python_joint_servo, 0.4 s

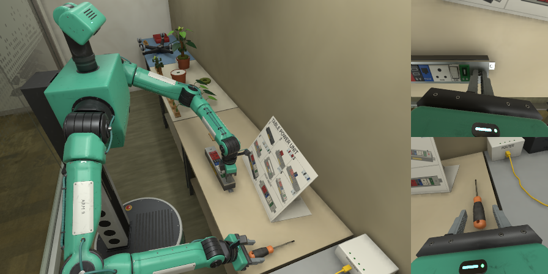R joints -8 57 -12 93 -127 17 1, 580 -516 58, 82 13 -56, 17 -99 1, 60. L joints 66 -6 -94 63 71 -78 -109, 562 -148 58, -2 0 -100, -1 -100 0, 8. Torso joints 735. Base. Camera 362 -911 942, 10 78 -62, 99 -16 -4
right.servo_j([-0.145, 1.001, -0.215, 1.625, -2.208, 0.295, 0.017])
right.gripper.move(0.060)
left.servo_j([1.156, -0.101, -1.649, 1.093, 1.232, -1.363, -1.906])
left.gripper.move(0.008)
torso.move(0.735)
base.move(0.000, 0.000, 0.000)

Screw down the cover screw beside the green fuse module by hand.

right.servo_j([-0.144, 1.001, -0.217, 1.624, -2.207, 0.294, 0.017])
left.servo_j([1.189, -0.103, -1.694, 1.092, 1.276, -1.332, -2.411])
left.gripper.move(0.000)
